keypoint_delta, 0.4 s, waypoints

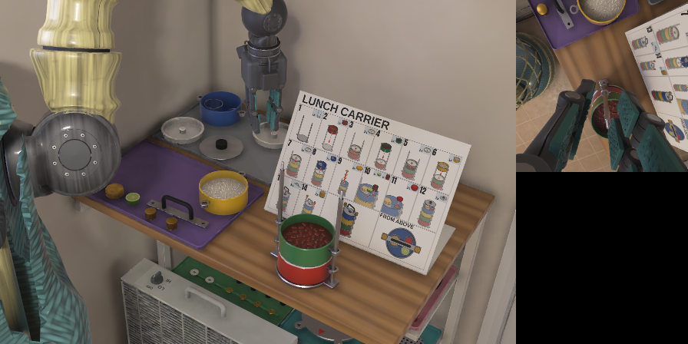R 29 793 1284, 2 100 1, 96 -2 28, 26. Base. Camera 1985, 1 59 81, 100 -2 0

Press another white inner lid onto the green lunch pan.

R476501619486499498509499502 B500500500
